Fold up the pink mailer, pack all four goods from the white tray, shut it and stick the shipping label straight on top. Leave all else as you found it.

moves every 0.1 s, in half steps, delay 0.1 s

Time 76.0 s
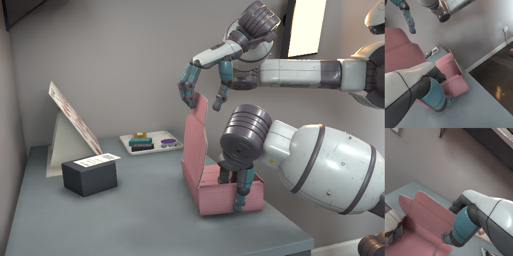C513 R507546519480598496405479479045t521525653i529590655m506591655e543541635 L520601482497599514522514403003t521450651i529427653m506425653e625590430

L500500504490500499500
L500500502490500497500
hold
L498500502498500500500
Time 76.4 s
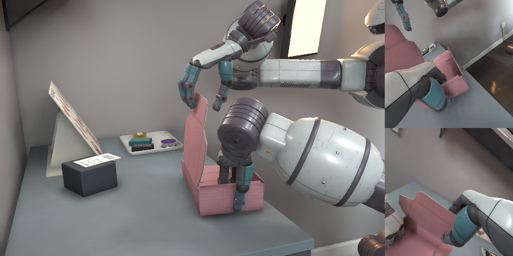C513 R507546519480598496405479479045t521525653i529590655m506591655e543541635 L521601483499600506522506403004t521450651i529427653m506425653e623588430

hold
L500500500
R496498500i501500499
R470492499500506500500 L500508500
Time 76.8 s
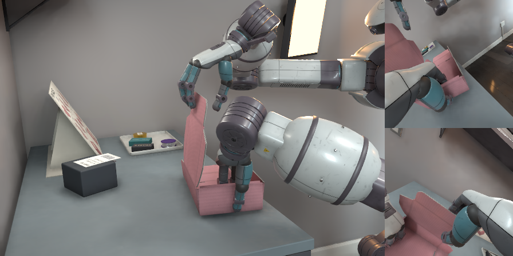C513 R507546519480598496405479479045t521525653i529590655m506591655e543541635 L520601483499600505522505403004t521450651i529427653m506425653e623588430

R442484498500512500500 L500516500
R428482495500512500500 L500514500
R424484492500508502500e500482476
R423490490e502482482
